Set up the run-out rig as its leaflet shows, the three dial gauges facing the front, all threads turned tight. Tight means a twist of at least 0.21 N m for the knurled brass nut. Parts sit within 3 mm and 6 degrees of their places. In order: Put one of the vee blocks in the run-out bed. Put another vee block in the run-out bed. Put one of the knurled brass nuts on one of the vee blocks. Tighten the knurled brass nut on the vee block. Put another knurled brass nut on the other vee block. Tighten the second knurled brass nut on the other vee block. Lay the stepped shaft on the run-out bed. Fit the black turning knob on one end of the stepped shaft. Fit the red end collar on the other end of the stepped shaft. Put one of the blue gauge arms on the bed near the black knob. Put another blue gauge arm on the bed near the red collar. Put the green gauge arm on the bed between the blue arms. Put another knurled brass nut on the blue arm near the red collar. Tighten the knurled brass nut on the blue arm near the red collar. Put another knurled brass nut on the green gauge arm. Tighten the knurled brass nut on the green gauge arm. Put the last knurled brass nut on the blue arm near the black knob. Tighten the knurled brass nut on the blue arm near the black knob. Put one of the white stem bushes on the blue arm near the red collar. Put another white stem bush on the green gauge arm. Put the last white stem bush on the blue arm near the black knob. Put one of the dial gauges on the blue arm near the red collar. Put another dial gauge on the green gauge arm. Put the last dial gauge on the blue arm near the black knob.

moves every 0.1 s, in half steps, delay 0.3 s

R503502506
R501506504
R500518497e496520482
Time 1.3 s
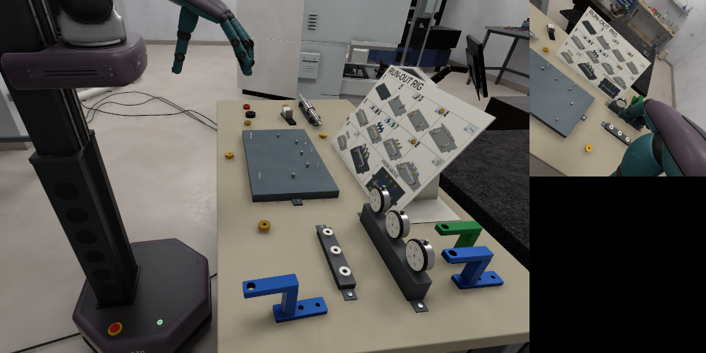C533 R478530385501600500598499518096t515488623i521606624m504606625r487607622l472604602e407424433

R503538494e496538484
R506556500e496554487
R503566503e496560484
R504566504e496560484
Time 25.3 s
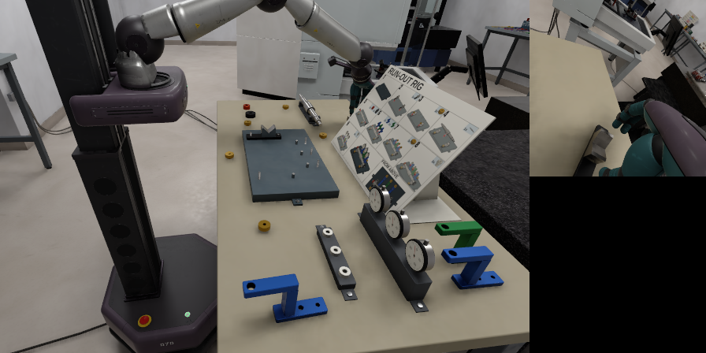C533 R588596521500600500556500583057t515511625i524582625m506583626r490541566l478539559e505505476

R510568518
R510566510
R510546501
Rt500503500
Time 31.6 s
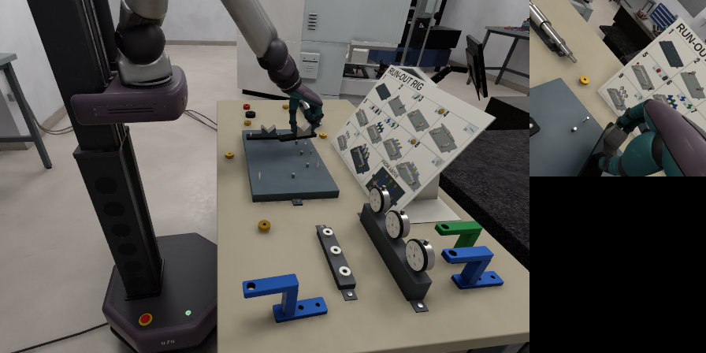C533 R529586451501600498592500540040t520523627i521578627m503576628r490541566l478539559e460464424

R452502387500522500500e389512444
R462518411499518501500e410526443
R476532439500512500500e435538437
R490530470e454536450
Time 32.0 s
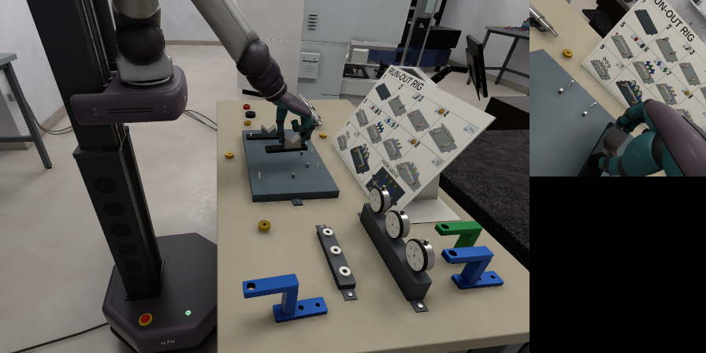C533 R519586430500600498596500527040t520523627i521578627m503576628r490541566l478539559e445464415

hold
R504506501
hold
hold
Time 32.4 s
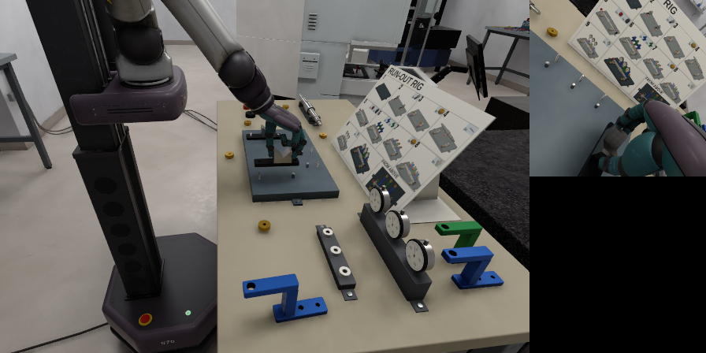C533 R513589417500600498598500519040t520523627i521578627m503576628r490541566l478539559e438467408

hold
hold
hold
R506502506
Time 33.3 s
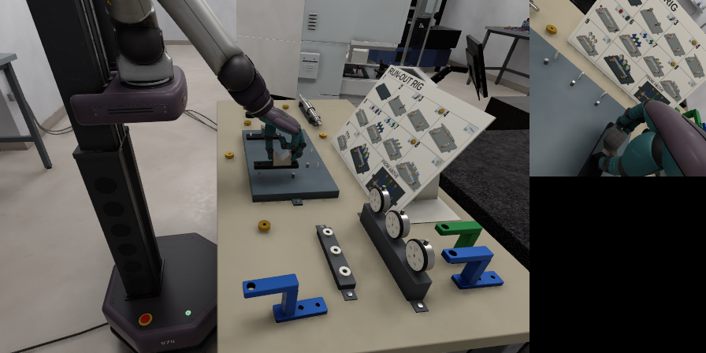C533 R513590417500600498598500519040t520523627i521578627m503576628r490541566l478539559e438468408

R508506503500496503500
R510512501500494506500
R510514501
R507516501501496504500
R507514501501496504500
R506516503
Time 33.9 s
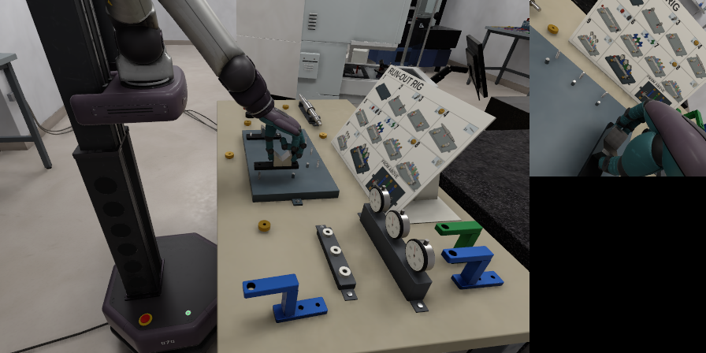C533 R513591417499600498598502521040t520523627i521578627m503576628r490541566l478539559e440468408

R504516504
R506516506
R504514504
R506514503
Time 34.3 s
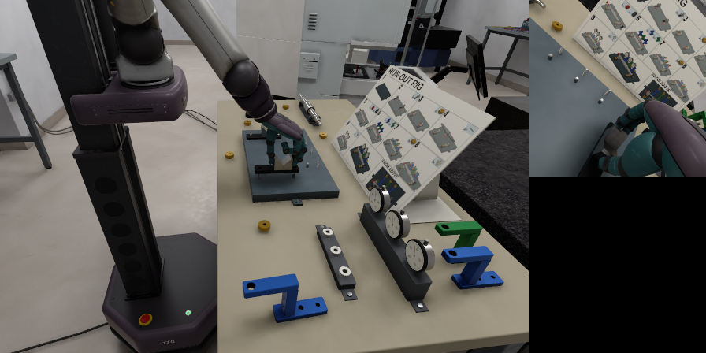C533 R514593416497600498597503523040t520523627i521578627m503576628r490541566l478539559e442469407

R506514503
R506516503
R503498503
R504496504
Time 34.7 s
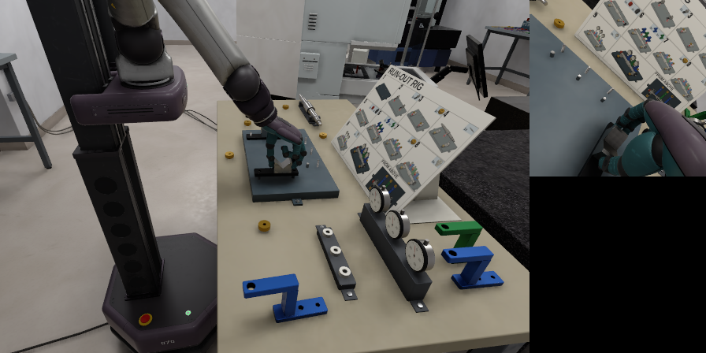C533 R514596416497600498597503523040t520522627i521578627m503576628r490541566l478539559e443471405

hold
hold
hold
hold
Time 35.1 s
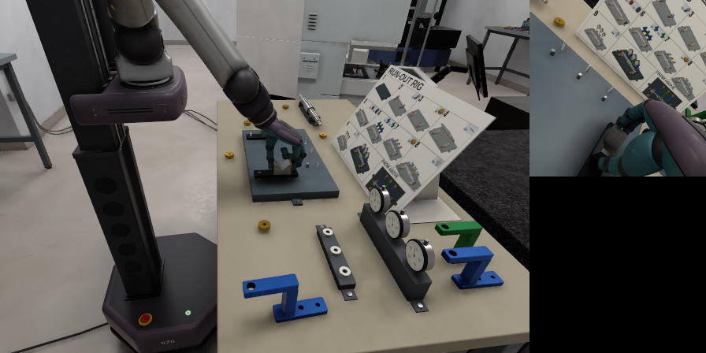C533 R514596416497600498597503523040t520522627i521578627m503576628r490541566l478539559e443472405

R506502503
R506506503500500500500
R506512503
R506514503
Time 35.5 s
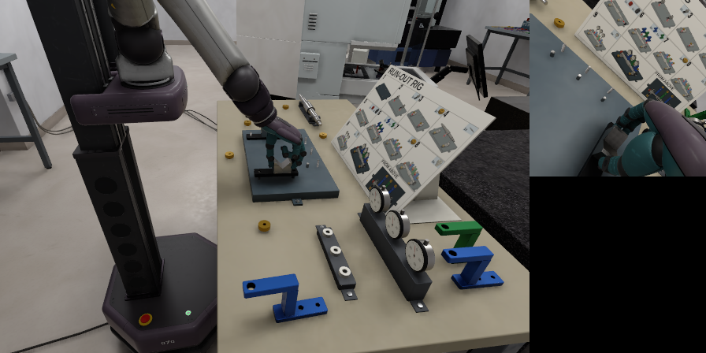C533 R514596416497600498597503523040t520522627i521578627m503576628r490541566l478539559e443471405

R507518504
R507516504
R506514503501500499500
hold
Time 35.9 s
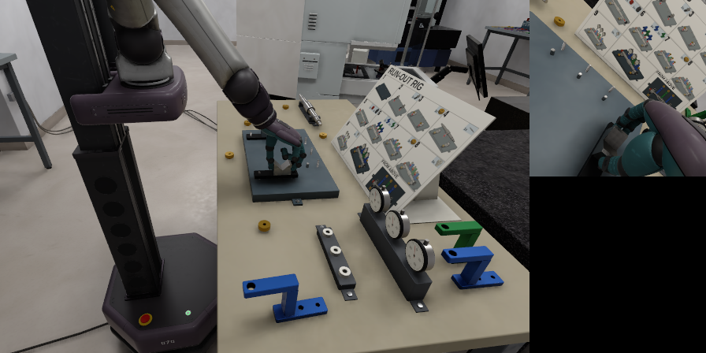C533 R514597416497600498597503523040t520522627i521578627m503576628r490541566l478539559e443473404

hold
hold
Rt496506497i500486498m501487496
Rt498503499i500494500m500495499
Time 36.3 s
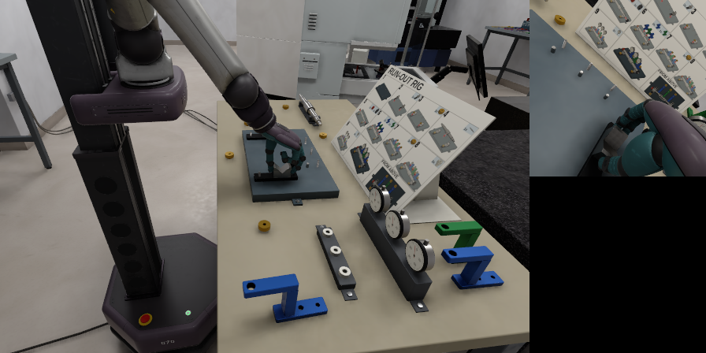C533 R514599416498600499597502523040t520522627i521578627m503576628r490541566l478539559e443475401

R506490503t501500500i500501500m500501500
R503474503t501501500i500505499m500505500
R504460504t501499500i499507499m500507500
R504458507t498488498i500511499m501512499
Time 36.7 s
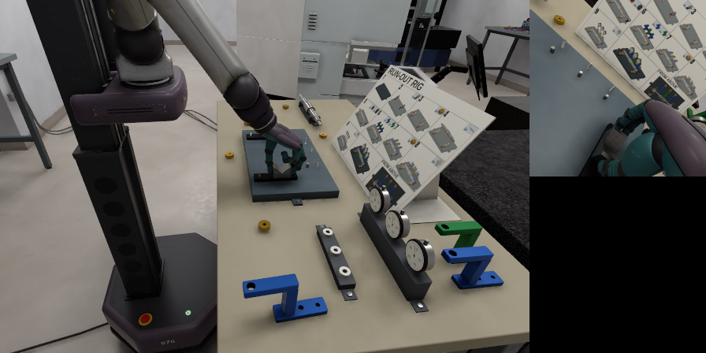C533 R514599416498600499597502523043t519518627i521576627m503574627r490541566l478539559e443475402

R506470506t496486497i502508499m502511499
Rt496493497i503501499m502503498
Rt497501499i502496500m502496499
Ri501496500m501495499
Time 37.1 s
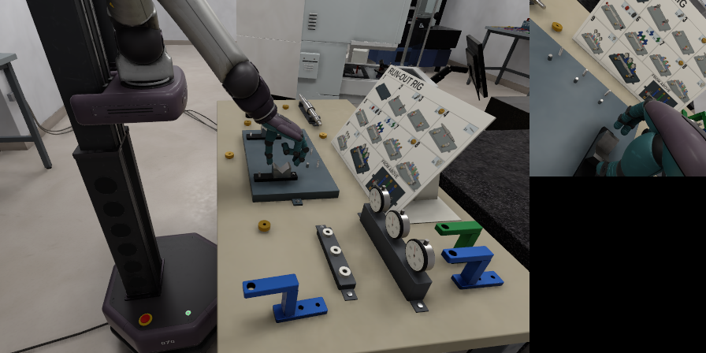C533 R514593416498600499597502523058t519512626i520585626m504584627r490541566l478539559e441470406

Ri501498500
Rt499502500
Rt499499500i499503500m500495498
Rt500491501i497511501m499482489
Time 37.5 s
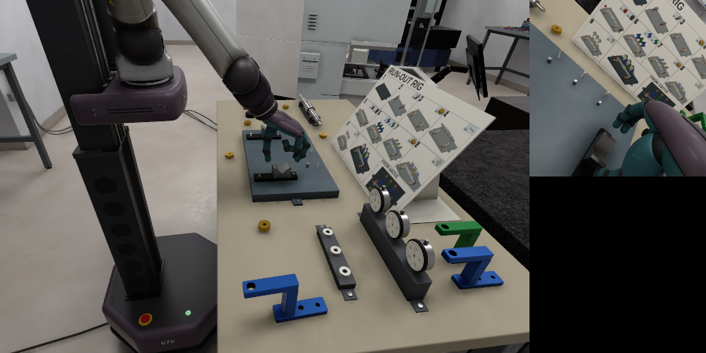C533 R514591416498600499597502523059t516510624i523583626m506583625r490541566l478539559e441468408

Rt500483500i494518499m499468472
Rt500481499i494518498m500467461
R504504504t500486497i495512497m501480462
Rt500493498m501493477
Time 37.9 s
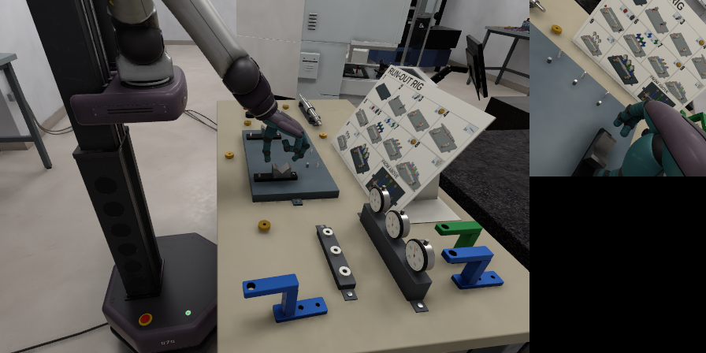C533 R514591416498600499597502523060t515505625i522590627m505570618r490541566l478539559e441468408

hold
Rt500499500m500500497
Rt500504501i499498500
R501488496500502500500t500518501i499488500
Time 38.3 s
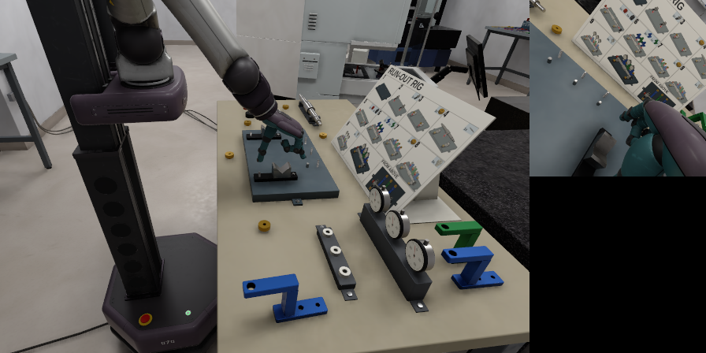C533 R514591416498600499597502523070t515488623i516602625m506544575r490541566l478539559e441468408

R499470484500508500500t500517501
R492472458500520500500t500513500i500493499
R486494432500532500500t500513500i500491499
R481518409500540500500t500514500i500488500
R478532398500544500500t500514500i500488500
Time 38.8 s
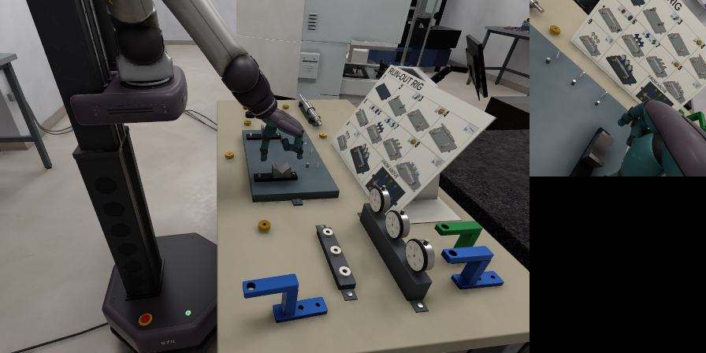C533 R514588414498600499598502521048t515504624i515590626m506544574r490541566l478539559e438465411

R478536395500544500500t500505500i500492500
R478536395500546500500t500511498i501487498m500500498r500500499l501500499
R478534398500546497500t500501500i500495500m501500500r500499500l501500500
R476532399499546499500t500499500i500499500m500500501
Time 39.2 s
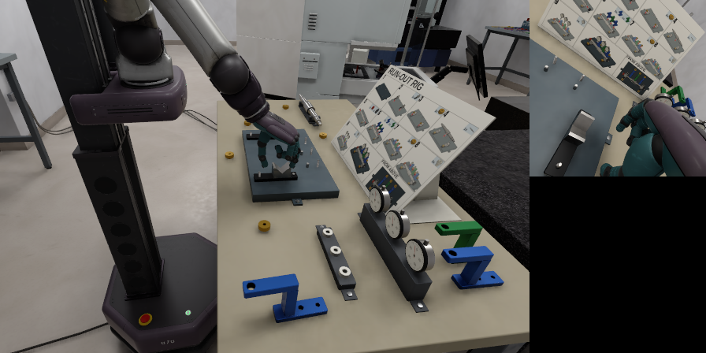C533 R510590399499600499600501498027t515519624i515578625m506544574r490541566l478539559e434468407

R478538415499538499500t501514497i502485497m500500499r500500499l500500499
R486546438499528499500t500502500i500497500m499500500r500501500l500500501
R495542466500516500500t500498501i500503501r500501500
R500526486i498509502m500500501r500500501l500500501
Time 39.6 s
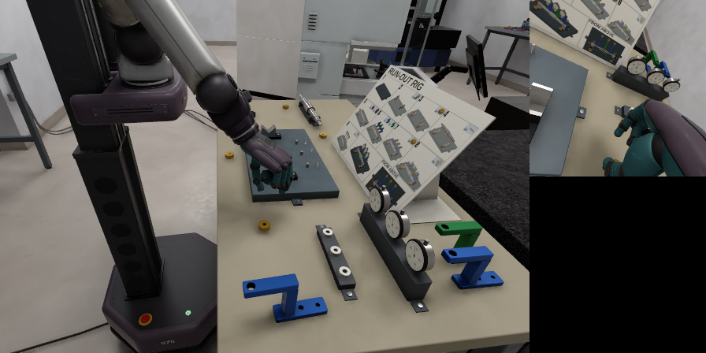C533 R506595383499600500597501475021t515522624i515572625m507543574r490540566l479539559e431472402

Ri499505501
hold
hold
hold
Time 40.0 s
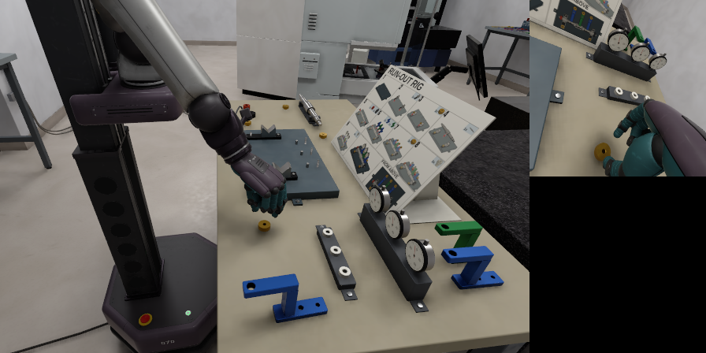C533 R503601374500600501593501462019t515523624i516570625m506543574r490541566l479539560e430477397

R504524501
R504546501499502499500
R504558501
R504552501
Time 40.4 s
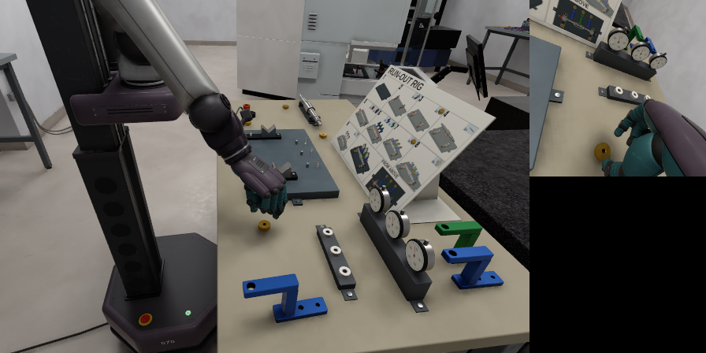C533 R503601374500600500593501462021t515522625i515572626m506543574r490540566l478539560e430478397

R503534503
R503518503
hold
hold
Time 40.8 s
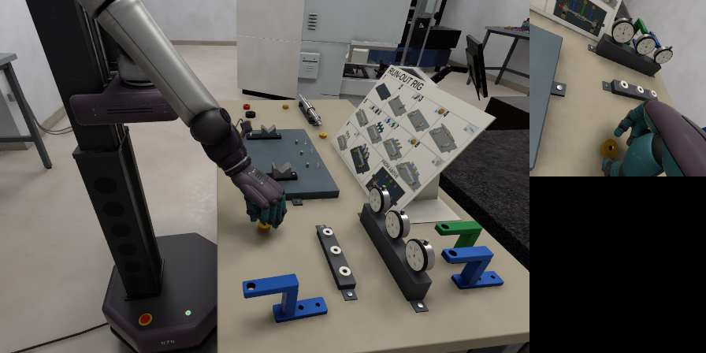C533 R503609374500600500592500462021t515522625i515572626m506543574r490540566l478539560e429485391

hold
hold
Rt500506500i500494500
hold
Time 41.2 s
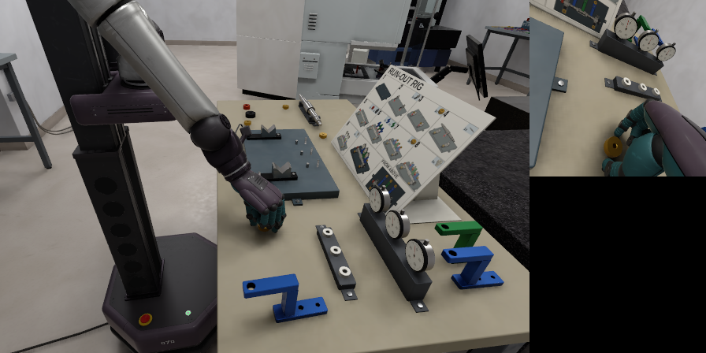C533 R503611374500600500592500462021t515522625i515572626m506543574r490540566l478539560e428487390

Rt500506500i500493500
Rt500505500i500493500
Rt500503499i500496499
Rt500509498i501490497m500500498r500500498l500500498
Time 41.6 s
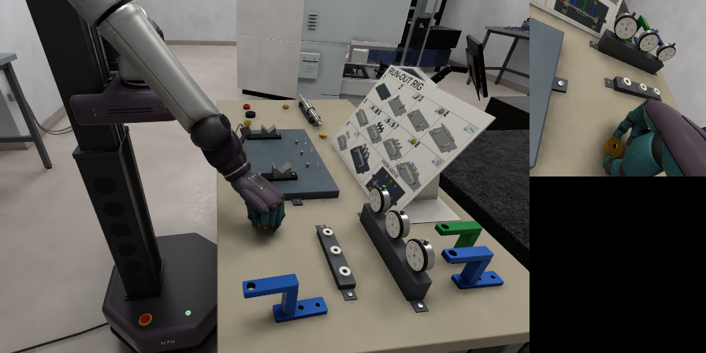C533 R503611374500600500592500462014t515526625i515567626m506543574r490540566l478539560e429487390

Rt501516495i502484494m500500497r500500497l501500497
Rt502518494i503483494m500500497
Rt502519494i503483494m500500497r500500497l501501497
Ri503483495m500500497r500500497
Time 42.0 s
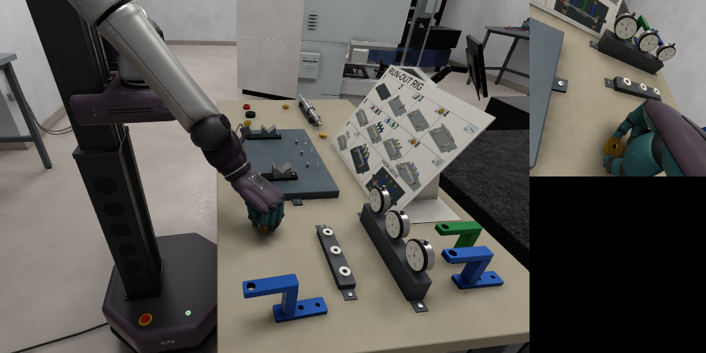C533 R503611374500600500592500462012t515527625i515565626m506544573r490540565l478539559e429487390

Rt502518495m500500497l501501498
Rm500500497r500500497l500500498
hold
Rm500500497r500501497l500500498
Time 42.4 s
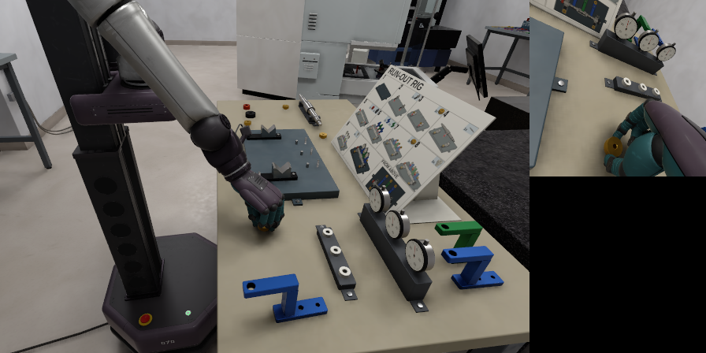C533 R503611374500600500592500462011t515528624i516564625m506544569r490540562l479540555e428487390

Rl501498500
hold
Rl501499501
hold
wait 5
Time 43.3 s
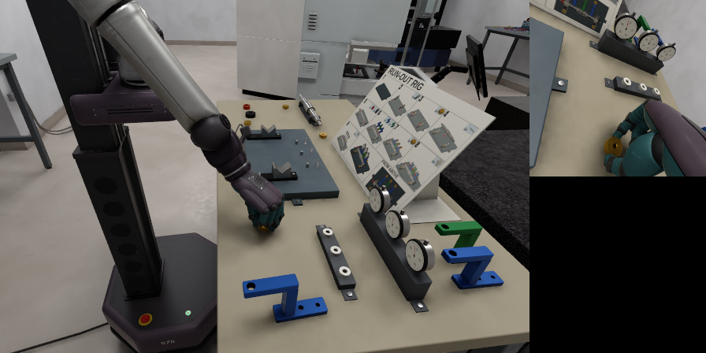C533 R503611374500600500592500462011t515528624i516564626m506544565r490541558l479538554e428487390

hold
R503482508500502500500
R504462518500506500500e477470520
R503448548500518500500e480456531
R498452581500532500500e486456531
R495460603499542501500e496460530
R495466612499546501500
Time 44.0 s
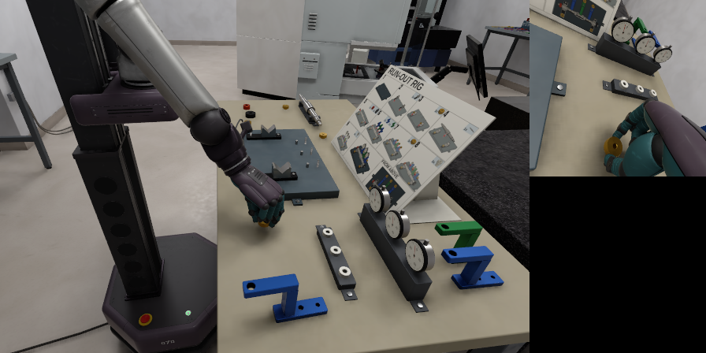C533 R503607375500600500592500460011t515528624i516564626m506544565r490541558l479538554e428484392

R498468612501546501500
R498468612501546501500
R498468612501546501500e525466537
R497474607499544501500e527474533
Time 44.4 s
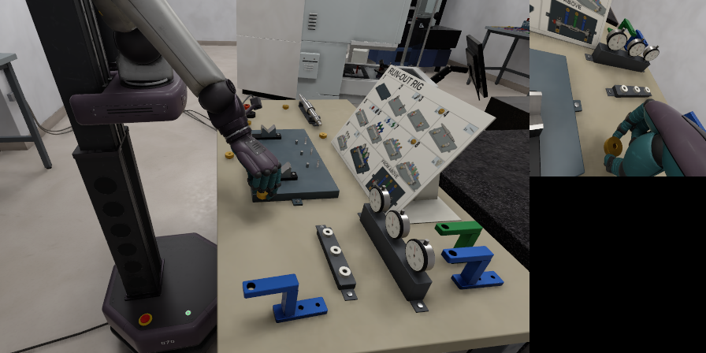C533 R502599391500600499580499440011t515528624i516564626m506544565r490541558l479538554e431477398

R498496589499536501500
R500518562500524500500
R503524537501514501500
hold
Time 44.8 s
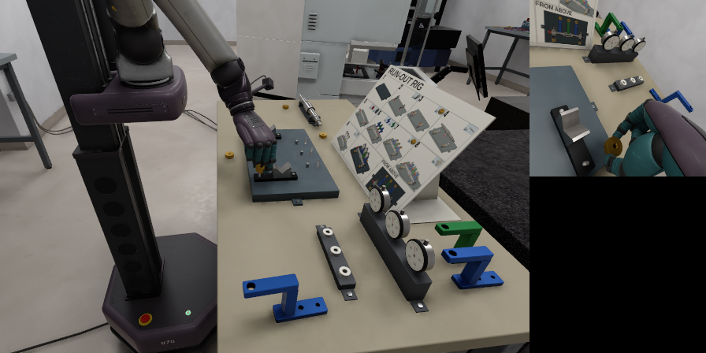C533 R500593409500600499561499421011t515528624i516564626m506544565r490541558l479538554e441472404

R504508507
hold
hold
hold
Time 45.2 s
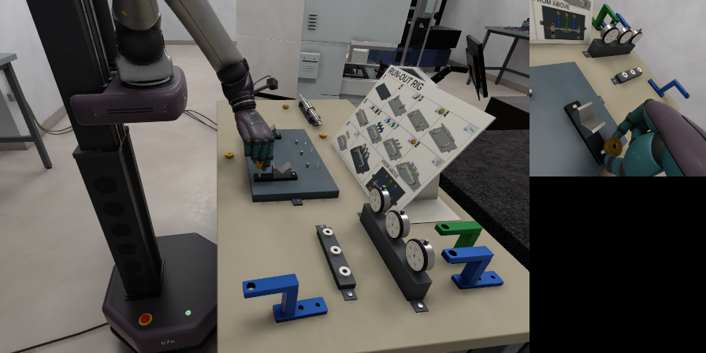C533 R500596415500600500554500416011t515528624i516564626m506544565r490541558l479538554e450475404

Rt500503500i500497499m500500509r500499508l500501506
R506508503501500499500t501509498i501490497m500500507r500499506l500501504
R506514503503500497500t502516496i502484495m500500503r500500502l500501501
R503518503t502519494i503482494m500500497r500500497
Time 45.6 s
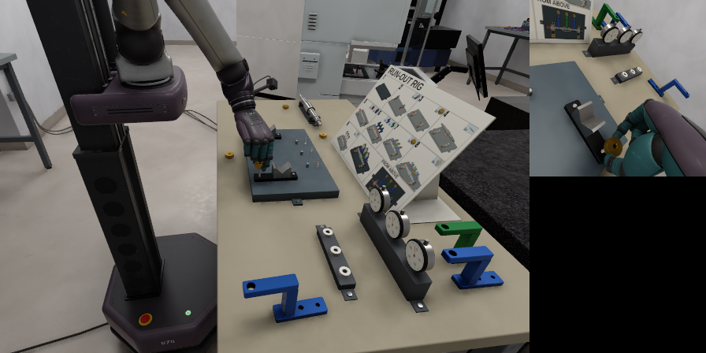C533 R500596415500600500554500416012t515527624i516565626m506543567r490541560l479538555e450475404

R503518503503500497500l501500497
R504518504m500500497r500500497
R504518504t502518495i502482494m500500497r500500497l500501498
R504518504m500500497l500500498
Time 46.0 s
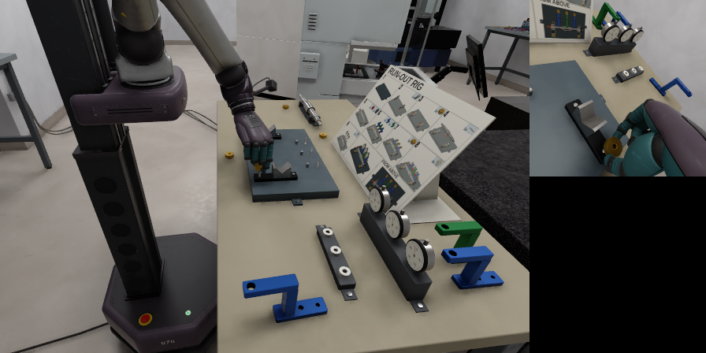C533 R500598415501600501554500416011t515528624i516564625m507543569r490540562l479539556e450476403

R504518504m500500497r499501497l500500498
R504516504l500501498
hold
Rm500501498r500501499l500501499
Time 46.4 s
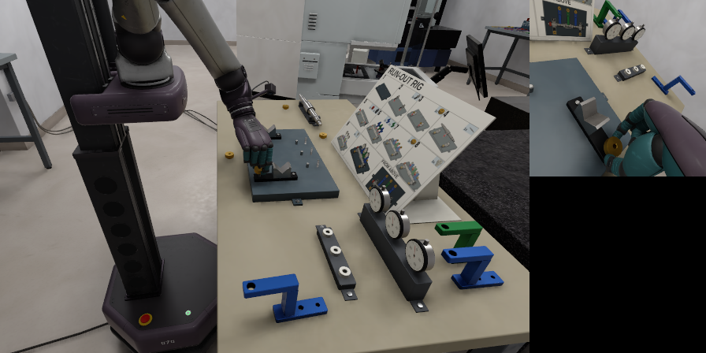C533 R499600415501600502554501416011t515528624i516564625m507543566r491540559l479540554e451479401

hold
hold
Rt501512497i502488497m500499502r500500501l500500501
Rt500498500i500502500m500499503r500499502l500500502
Rt499495500i501505500m500499504r500499503l500499502
